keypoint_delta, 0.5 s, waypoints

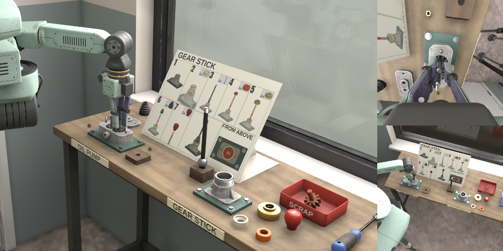R -185 629 1452, 0 100 0, -64 0 -77, 14. Base. Camera 700, 2 40 92, 100 -5 0

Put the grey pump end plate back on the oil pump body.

R500492500504500505496500495 B500500500
